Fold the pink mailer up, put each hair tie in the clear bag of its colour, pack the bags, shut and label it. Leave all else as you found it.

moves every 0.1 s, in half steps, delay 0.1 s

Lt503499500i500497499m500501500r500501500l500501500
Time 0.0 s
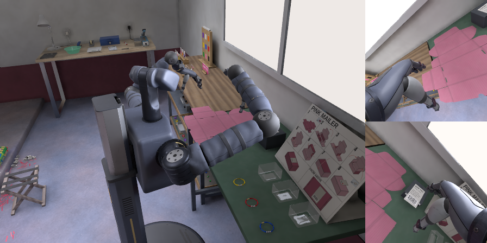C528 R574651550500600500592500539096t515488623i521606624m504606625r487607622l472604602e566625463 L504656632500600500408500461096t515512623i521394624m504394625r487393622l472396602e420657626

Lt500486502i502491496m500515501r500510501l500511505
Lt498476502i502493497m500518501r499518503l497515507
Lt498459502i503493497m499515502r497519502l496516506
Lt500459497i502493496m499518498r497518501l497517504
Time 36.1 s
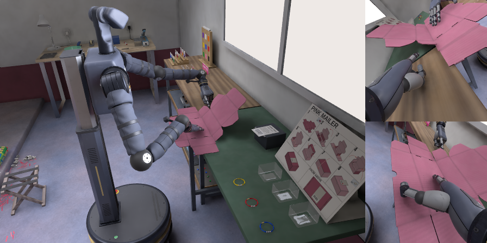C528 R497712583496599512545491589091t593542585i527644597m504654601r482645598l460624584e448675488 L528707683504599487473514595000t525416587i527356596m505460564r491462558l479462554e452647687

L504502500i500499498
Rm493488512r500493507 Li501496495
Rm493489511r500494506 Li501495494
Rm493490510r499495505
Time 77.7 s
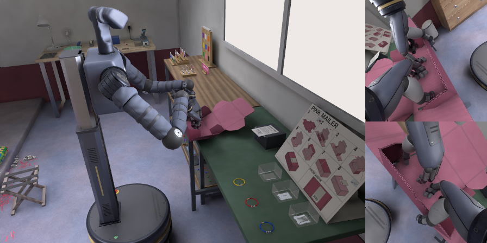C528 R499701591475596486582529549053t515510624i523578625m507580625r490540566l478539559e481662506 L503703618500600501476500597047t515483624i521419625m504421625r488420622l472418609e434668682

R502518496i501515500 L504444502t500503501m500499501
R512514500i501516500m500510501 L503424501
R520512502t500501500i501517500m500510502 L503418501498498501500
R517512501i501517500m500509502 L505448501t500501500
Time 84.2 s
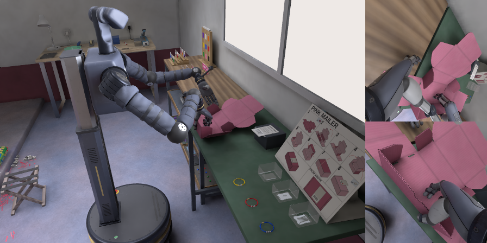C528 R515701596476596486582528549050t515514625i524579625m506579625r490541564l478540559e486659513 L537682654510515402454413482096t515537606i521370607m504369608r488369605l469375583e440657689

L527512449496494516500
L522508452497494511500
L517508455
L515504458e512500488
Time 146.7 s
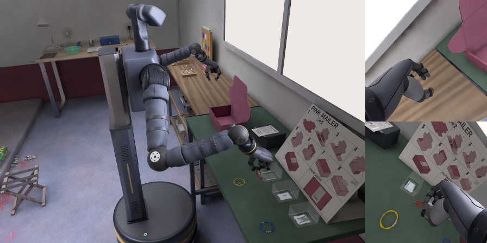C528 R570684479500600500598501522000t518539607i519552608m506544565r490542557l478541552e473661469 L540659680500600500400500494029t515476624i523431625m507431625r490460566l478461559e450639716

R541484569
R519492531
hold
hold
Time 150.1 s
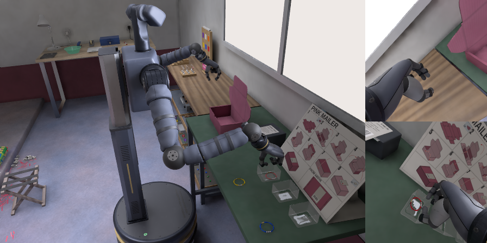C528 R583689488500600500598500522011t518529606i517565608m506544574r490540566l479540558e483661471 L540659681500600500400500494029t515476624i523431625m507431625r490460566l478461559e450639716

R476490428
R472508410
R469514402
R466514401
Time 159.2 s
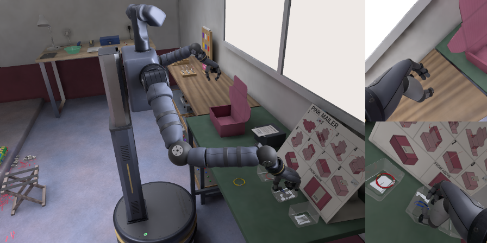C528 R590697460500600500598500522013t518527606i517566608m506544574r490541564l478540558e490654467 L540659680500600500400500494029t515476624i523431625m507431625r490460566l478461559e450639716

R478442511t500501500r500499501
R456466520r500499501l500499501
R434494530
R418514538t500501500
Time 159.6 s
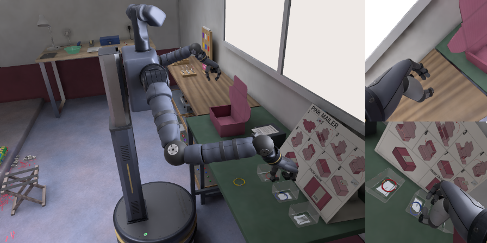C528 R583687463500600500598500522012t518528606i517566608m506544574r490540566l478540559e481653464 L540659681500600500400500494029t515476624i523431625m507431625r490460566l478461559e450639716

R410522540l501500501
R409522543
R409524543
R411524542
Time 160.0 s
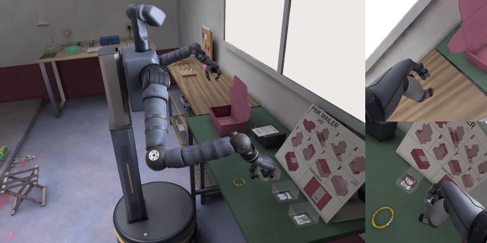C528 R564692472500600500598500522011t518528606i517566608m506544574r490540566l479539560e461660468 L540659680500600500400500494029t515476624i523431625m507431625r490460566l478461559e450639716

R411524542
R416522539
R447512525
hold
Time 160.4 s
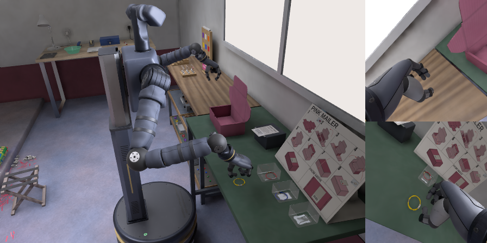C528 R545696481500600500598500522011t518528606i517566608m506544574r490540566l479539560e444663475 L540659680500600500400500494029t515476624i523431625m507431625r490460566l478461559e450639716

hold
hold
hold
hold
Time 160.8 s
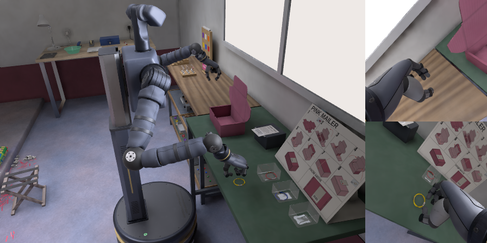C528 R545697481500600500598500522011t518528606i517566608m506544574r490540566l479539560e444663475 L540659680500600500400500494029t515476624i523431625m507431625r490460566l478461559e450639716

R499536498
R499568498
R499564498
R501540497
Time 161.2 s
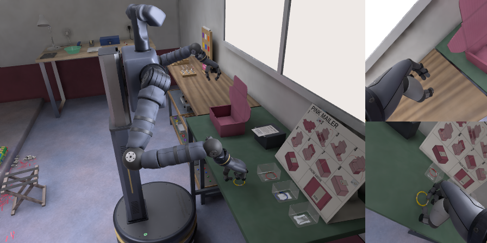C528 R545707481500600500598500522011t518528606i517566608m506544574r490540566l479539560e443665477 L540659680500600500400500494029t515476624i523431625m507431625r490460566l478461559e450639716

R500520500
hold
hold
hold
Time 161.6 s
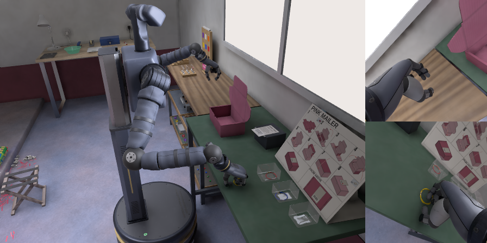C528 R545709481500600500598500522011t517528606i518565607m506544574r490540566l479539560e443666478 L540659681500600500400500494029t515476624i523431625m507431625r490460566l478461559e450639716

Rt500505501i500496501
hold
hold
Ri500496501
Ri500496501
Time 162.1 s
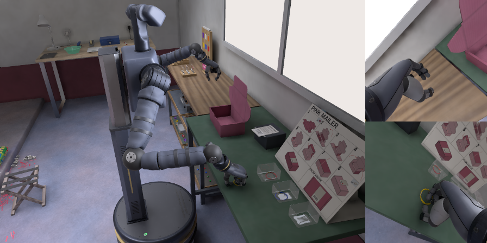C528 R545708481500600500598500522005t517533606i518562607m506544574r490540566l479539560e443666478 L540659681500600500400500494029t515476624i523431625m507431625r490460566l478461559e450639716

Rt500502500i500496501
R497508499t500502500i500495501
Rt500503500
Rt500503500i500495500
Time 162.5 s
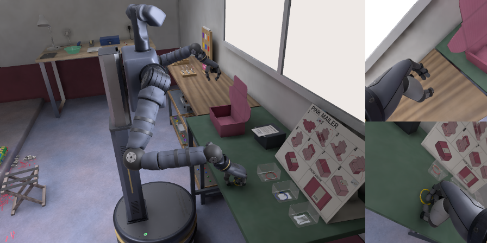C528 R545708481501600500598499522000t517535607i518557608m506544574r490540566l479539560e443666478 L540659681500600500400500494029t515476624i523431625m507431625r490460566l478461559e450639716

Ri500495500
Rt500502500
Rt500502500i500496500
Rt500503500i500496500
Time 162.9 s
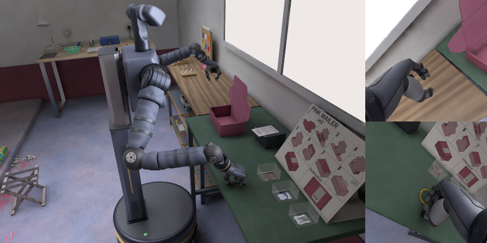C528 R545708481501600500598499522000t517538606i519554607m506544574r490540566l479539560e443666478 L540659681500600500400500494029t515476624i523431625m507431625r490460566l478461559e450639716

Rt500504500
Ri500496500
Rt500504500
Rt500505500
Rt501502498i501498499r500500499l500500499
Rt501505497i501496498m500500497r500500497l500500497
hold
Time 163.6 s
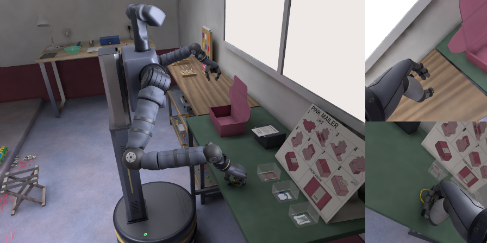C528 R545708481501600500598500522000t517539607i519553607m506544573r490540565l479539559e443666478 L540659681500600500400500494029t515476624i523431625m507431625r490460566l478461559e450639716

R497504499r500500497
R497496499m500500497r500500497l501501498
R501480497m500500497l501501498
R504462495r500500497l501501498
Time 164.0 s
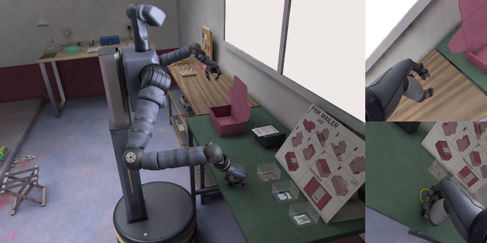C528 R545706481500600500598500522000t517539607i519553608m506544569r490540561l479540555e443665477 L540659680500600500400500494029t515476624i523431625m507431625r490460566l478461559e450639716

R509446492m500500497r500500497l500500498
R517432485m500500497r500501497l500500498
R527432472500502500500l500500498
R537444457500506500500m500501498l500501498
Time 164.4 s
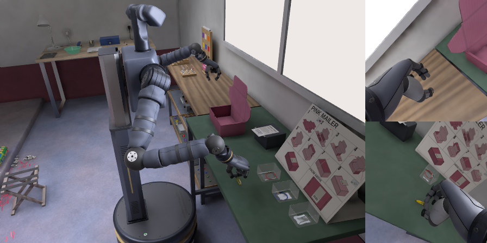C528 R549693477500600500598500522000t517539607i519553608m506544566r490541558l479541553e448661472 L540659681500600500400500494029t515476624i523431625m507431625r490460566l478461559e450639716

R549460442500510500500r500501499
R558476430500514500500r500502499
R565484421500516500500
R568486419500516500500
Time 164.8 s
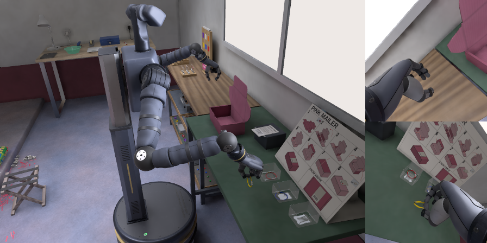C528 R561687462500600500599500512000t517539607i519553608m506545565r490542557l478541552e461657465 L540659680500600500400500494029t515476624i523431625m507431625r490460566l478461559e450639716

R569488417499516498500
R569488417499516498500
R570488418499516498500
R568488419499518498500
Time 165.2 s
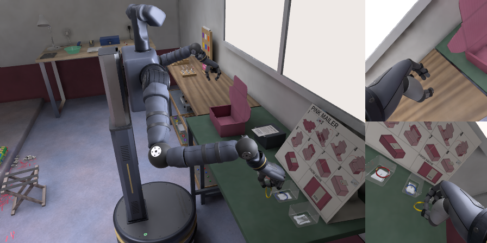C528 R576684444500600501600500500000t517539607i519553608m506545565r490543557l478541552e476650461 L540659680500600500400500494029t515476624i523431625m507431625r490460566l478461559e450639716

R568488419497518499500
R570488418497516499500
R554490435499512498500
R525496468499506498500e532478502
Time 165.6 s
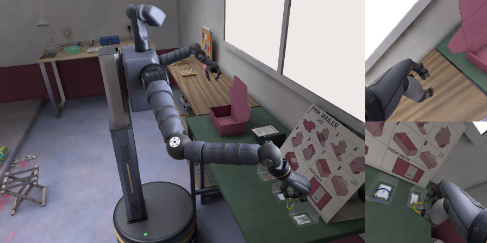C528 R589682427500600501599500488000t517539607i519553608m506545565r490543557l478541552e493640460 L540659680500600500400500494029t515476624i523431625m507431625r490460566l478461559e450639716

hold
R498500501
hold
hold
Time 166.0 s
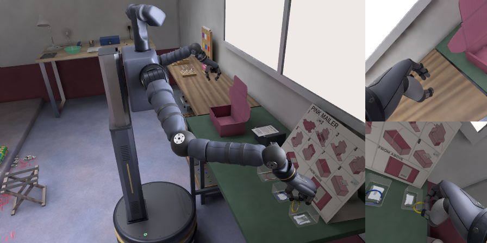C528 R589681426500600500599500488000t517539607i519553608m506545565r490543557l478541552e494639460 L540659680500600500400500494029t515476624i523431625m507431625r490460566l478461559e450639716

hold
hold
hold
R522516510
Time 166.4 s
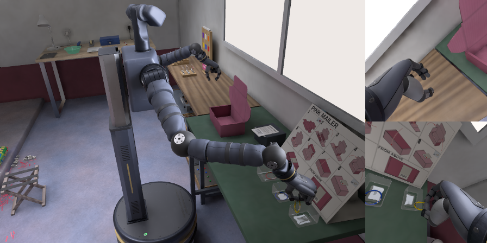C528 R590682426500600500599500488000t517539607i519553608m506545565r490543557l478541552e494639460 L540659680500600500400500494029t515476624i523431625m507431625r490460566l478461559e450639716

R544534518
R537548515
R515554505
R500556500
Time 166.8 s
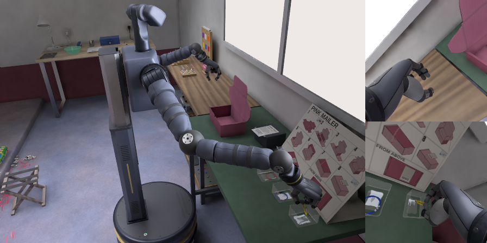C528 R596691429500600500599500488000t517539607i519553608m506545565r490543557l478541552e501642465 L541659681500600500400500494029t515476624i523431625m507431625r490460566l478461559e450639716

R497552499
R498534501
hold
hold
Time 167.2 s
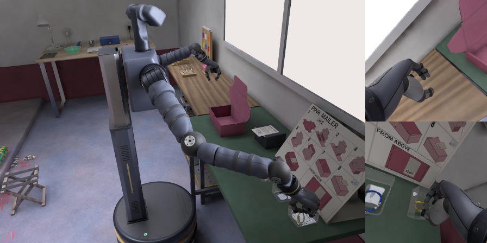C528 R596699429500600500599500488000t517539607i519553608m506545565r490543557l478541552e502645467 L540659680500600500400500494029t515476624i523431625m507431625r490460566l478461559e450639716

hold
hold
hold
hold
Rt500504497i500497498m500499501r500500501l500500501
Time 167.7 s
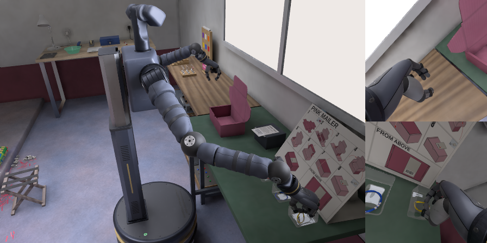C528 R596699429500600500599500488000t517539607i519553608m506545565r490543557l478541552e502645467 L540659680500600500400500494029t515476624i523431625m507431625r490460566l478461559e450639716

Rt500498498i499504499m500498503r500498503l500500502
Rt500491501i498510500m500498507r500497504l501498505
Rt500489500i498512500m500500505r500498506l501498506
Rm500500503
Rt500494500m500500502r500501503l500499503
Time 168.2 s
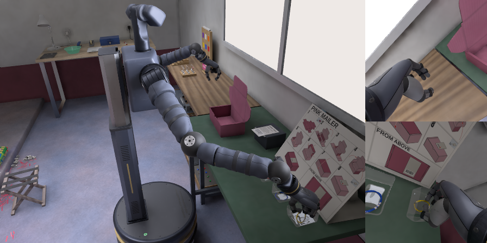C528 R596699429500600500599500488007t517531607i518563608m506543571r490540563l479539557e502645467 L540659680500600500400500494029t515476624i523431625m507431625r490460566l478461559e450639716

Rm500500502r500500502
Ri500501500m500500502r500500502l500500501
R500480500m500500502
R500446500t501499499m500501502
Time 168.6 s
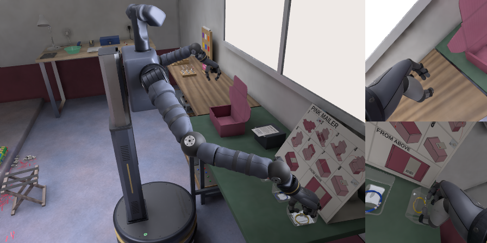C528 R596697429500600500599500488012t517527607i517566608m506543573r490540566l479539559e502644467 L540659680500600500400500494029t515476624i523431625m507431625r490460566l478461559e450639716

R496434500500494500500t500501499
R487450501500484500500t500501500
R480476502500474500500
R476500503500468500500
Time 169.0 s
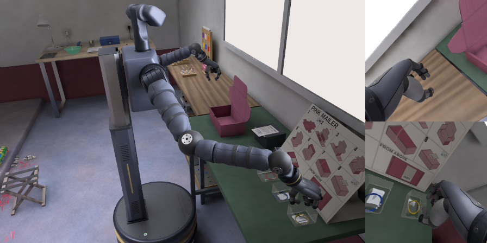C528 R594687429500600500600500496012t517527606i518566608m506544574r490540566l479539560e499641463 L540659681500600500400500494029t515476624i523431625m507431625r490460566l478461559e450639716

R473510502500464500500t500501500
R471514501501462502500
R478508502501470502500
R489504502500486500500
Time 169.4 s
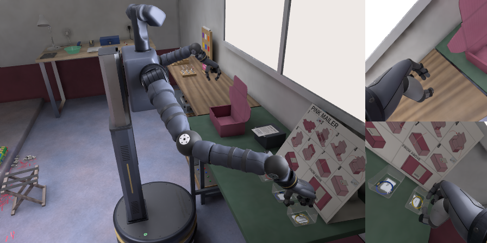C528 R588689429500600500597500522011t517528606i518566608m506544574r490540566l479539560e499640463 L540659680500600500400500494029t515476624i523431625m507431625r490460566l478461559e450639716

hold
hold
hold
R497530499
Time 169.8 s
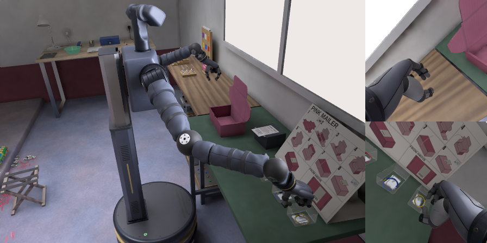C528 R588689430500600500597500526011t517528606i518566608m506544574r490540566l479539560e499640463 L540659680500600500400500494029t515476624i523431625m507431625r490460566l478461559e450639716

R493560500
R495562499
R499546498
R500524500
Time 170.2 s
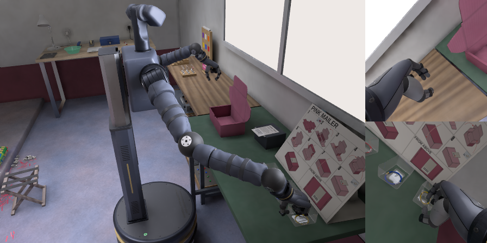C528 R587701429500600500597500525011t517528606i518566608m506544574r490540566l479539560e501644466 L540659680500600500400500494029t515476624i523431625m507431625r490460566l478461559e450639716

hold
R500500500
hold
hold
hold
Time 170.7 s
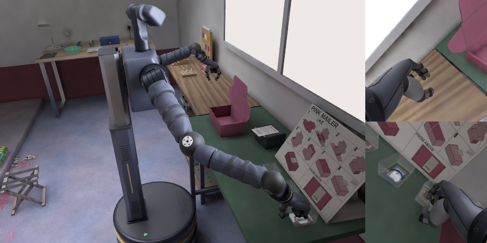C528 R587702429500600500597500525011t517528606i518566608m506544574r490540566l479539560e501644466 L540659680500600500400500494029t515476624i523431625m507431625r490460566l478461559e450639716

Ri500499500
Rt500504500i500495500
hold
Rt500504500i501495500
Ri501495500
Rt500502500i501495500
